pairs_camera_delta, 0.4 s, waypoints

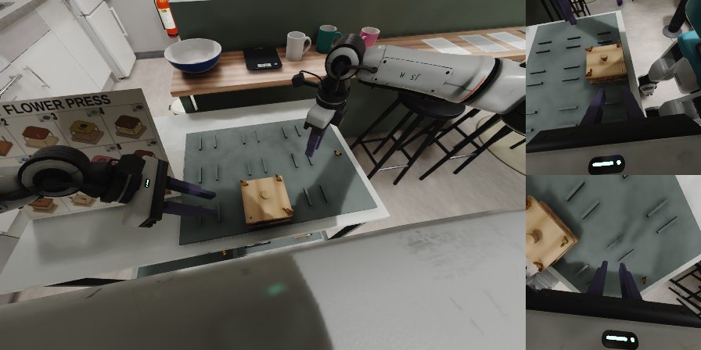R 156 -83 550, 0 54 84, 60 -68 43, 28. L -133 73 439, 64 31 71, 19 82 -53, 38. Base. Head -10 57. Camera 528, 0 -54 -84

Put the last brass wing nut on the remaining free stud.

R: position x=+117 y=-43 z=+38 rotation rx=-0.2 ry=+0.7 rz=+1.0 | L: position x=+0 y=+0 z=+1 | base forward=+0 left=+0 turn_left=+0.0 | head pan=+0.1 tilt=-0.1
